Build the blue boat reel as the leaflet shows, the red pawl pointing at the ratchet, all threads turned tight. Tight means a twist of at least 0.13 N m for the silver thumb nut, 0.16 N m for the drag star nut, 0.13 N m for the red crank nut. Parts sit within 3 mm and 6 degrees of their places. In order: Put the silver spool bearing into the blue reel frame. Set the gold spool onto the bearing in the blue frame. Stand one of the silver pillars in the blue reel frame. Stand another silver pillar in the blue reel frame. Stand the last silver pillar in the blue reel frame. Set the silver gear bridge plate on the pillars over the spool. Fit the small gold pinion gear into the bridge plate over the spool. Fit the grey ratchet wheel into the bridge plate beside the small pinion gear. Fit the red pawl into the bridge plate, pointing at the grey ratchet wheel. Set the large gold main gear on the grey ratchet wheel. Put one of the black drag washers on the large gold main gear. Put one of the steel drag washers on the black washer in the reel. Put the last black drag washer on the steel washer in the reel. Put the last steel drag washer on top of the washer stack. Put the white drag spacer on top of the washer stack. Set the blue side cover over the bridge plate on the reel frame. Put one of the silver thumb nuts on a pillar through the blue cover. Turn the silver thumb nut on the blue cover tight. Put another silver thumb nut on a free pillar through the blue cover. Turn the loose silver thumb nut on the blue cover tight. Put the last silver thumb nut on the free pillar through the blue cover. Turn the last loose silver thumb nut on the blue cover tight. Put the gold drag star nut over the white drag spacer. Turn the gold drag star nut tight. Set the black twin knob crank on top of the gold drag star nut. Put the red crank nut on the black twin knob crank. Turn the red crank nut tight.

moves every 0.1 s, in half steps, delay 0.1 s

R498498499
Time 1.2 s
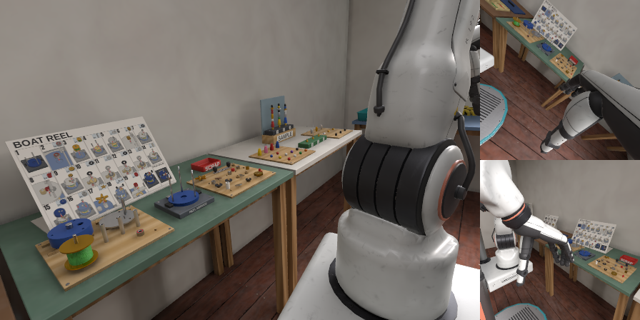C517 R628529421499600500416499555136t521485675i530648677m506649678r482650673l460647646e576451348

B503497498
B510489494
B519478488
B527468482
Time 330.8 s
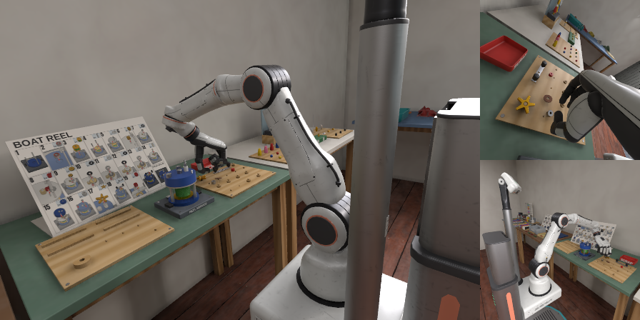C517 R467597508502600501578498562010t524544655i525589657m509562605r486557594l470556584e518507416

R501522498502500499500
hold
R502498499
hold
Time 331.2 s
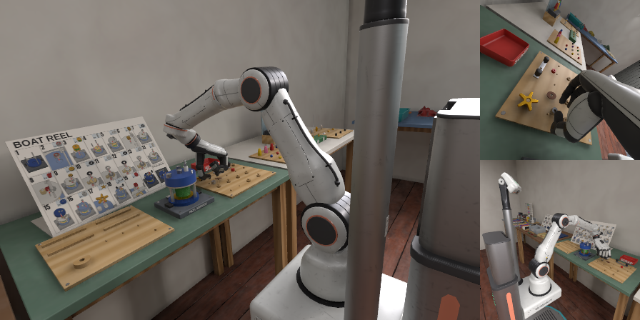C517 R467600508503600502578497562010t524544655i525589657m509562605r486557594l470556584e517507417

hold
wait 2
R502514499
R502530499
R502534499
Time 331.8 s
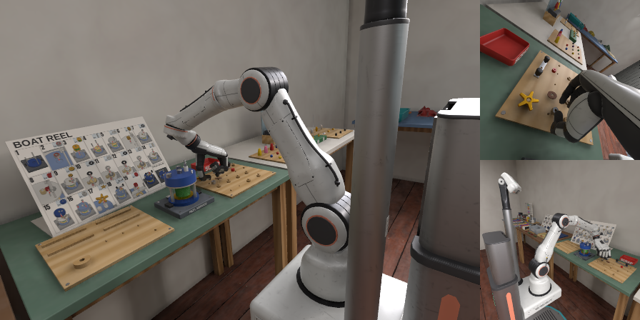C517 R467603508503600502578497562010t524544655i525589657m509562605r486557594l470556584e516508417

R502526499
R501514498
hold
hold
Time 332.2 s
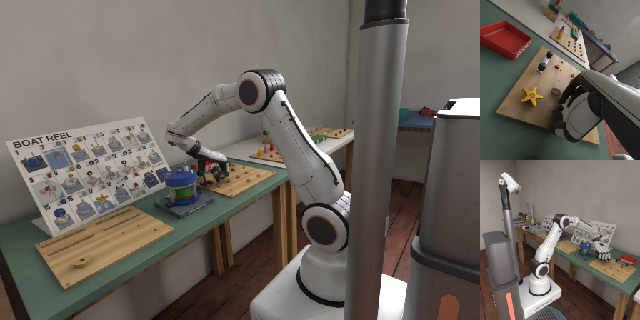C517 R467607508503600502578497562010t524544655i525589657m509562605r486557594l470556584e515509418

R502498499t500502500i500497500
Rt500504500i500495500
Rt500504500i500495500
Rt500504500i501495500
Rt500498500i500499500
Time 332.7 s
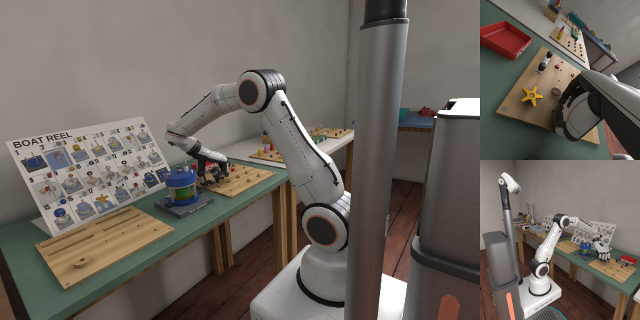C517 R467607508503600502578497562005t524548655i525585657m509562605r486557594l470556584e515509418

Rt500500498i500498498m500500499r500500499l500500499
Rt501503497i501496497m500500496r500500496l500500497
Rt501506497i501495497m500499495l501500496
Rt501505499i501496499m500500495r500500496l501501496
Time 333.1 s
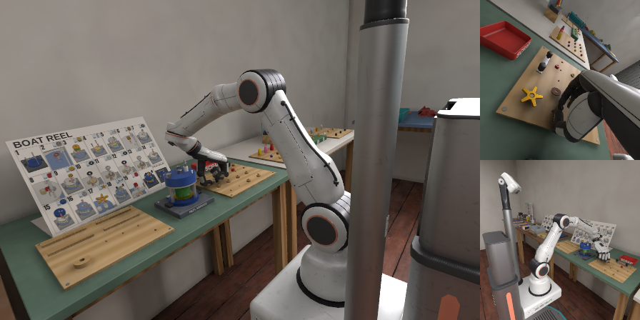C517 R467607508503600502578497562004t524548653i526583655m509562602r486557591l470556582e515509418

Rt501505499i501496499m500500495r500500496l501501496
Rm500500496r500501496
Ri501495498m500500496r500501496l500501497
Rm500500496r500501496l500501497
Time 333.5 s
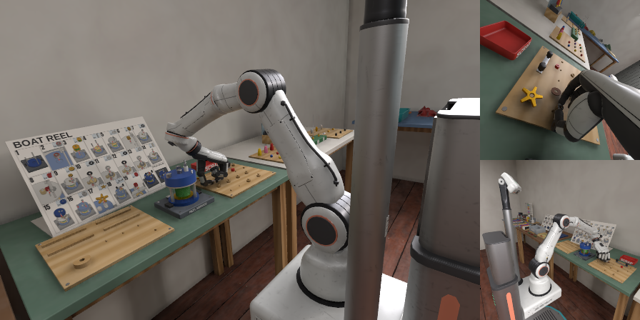C517 R467607508503600502578497562003t525548654i526583656m509561596r486558586l470557578e515509418

R502496499t501505498i500495498m500500496r500501496l500501497
R502484499m500501496r500501496l500501497
R502468499
R502446499m500502498r499502498l500501498
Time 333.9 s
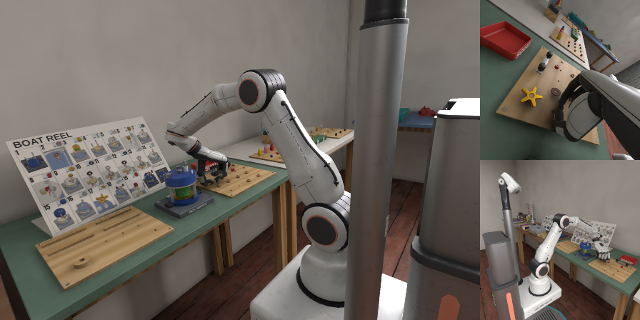C517 R467605508503600502578497562003t525549654i526583656m509562591r486559581l469558574e516508417

R502430499
R502412499
R500406494
R496404480500496500500
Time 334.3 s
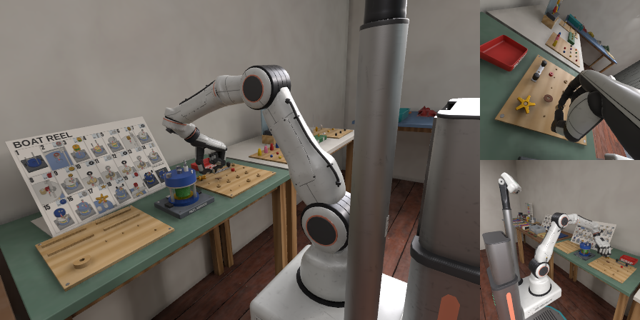C517 R467589508502600502578497562004t525549654i526583656m509564590r486560580l469559572e519506414

R491406463500492500500
R486416441500488500500
R481430424499484498500
R477446409499480498500
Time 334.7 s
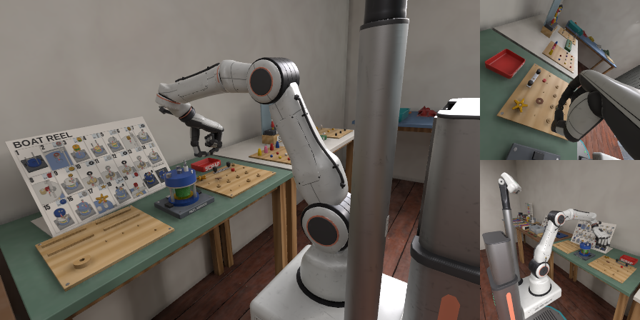C517 R464570499502600502574497568004t525549654i526583656m509564590r486560580l469559572e525501406

R473464404498480501500
R474484401498480501500
R475500405498480501500
R479520417498482501500
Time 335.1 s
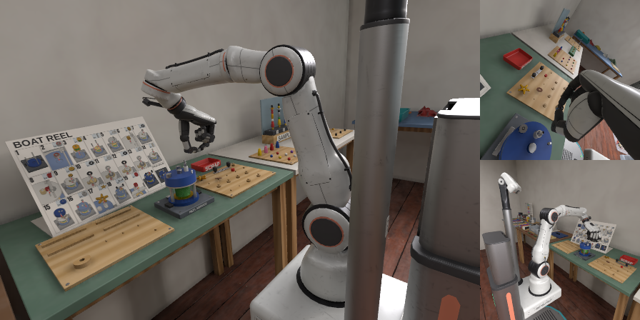C517 R459564478502600503562497578004t525549654i526583656m509564590r486560580l469559572e532497396

R486536439498486501500
R491544465
R497540484498498501500
R500524494
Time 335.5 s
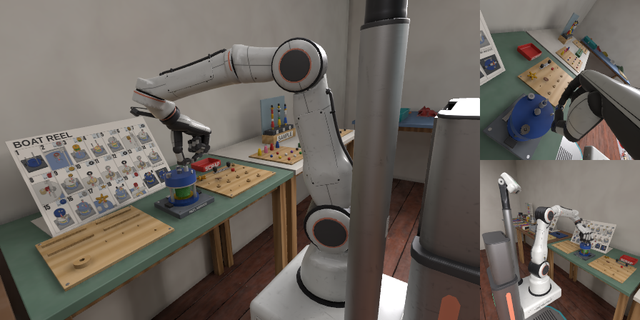C517 R455571467502600503556496583004t525549654i526583656m509564590r486560580l469559572e534497393

R502506499498498501500
hold
R502498501
hold
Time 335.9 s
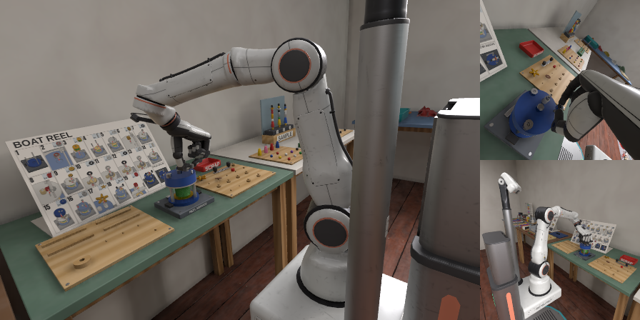C517 R455573466502600502555497584004t525549654i526583656m509564590r486560580l469559572e534496394

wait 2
R502502499
R500506500501502496500
R499508498
R500510500501500498500
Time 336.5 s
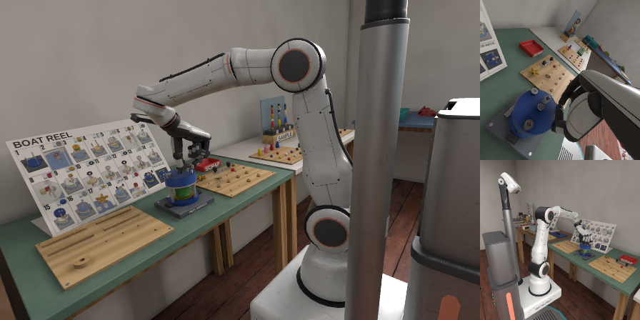C517 R455574466503600503555496583004t525549654i526583656m509564590r486560580l469559572e533497394

R502510499
R502510499
R502506499
hold
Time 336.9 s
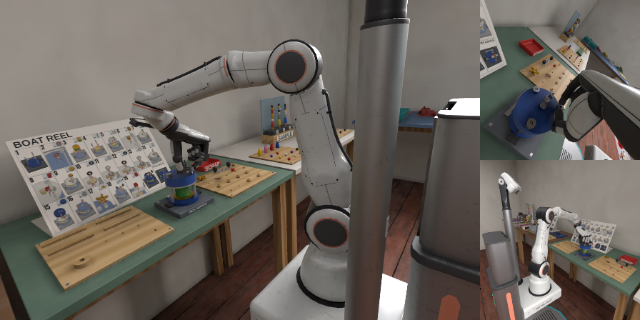C517 R455577466504600503555495583004t525549654i526583656m509564590r486560580l469559572e532497394

hold
Rt501504499m500500499r500501499
Rt500501500i500499500m500500499
Rt500499500i500501500m500500501r500499500
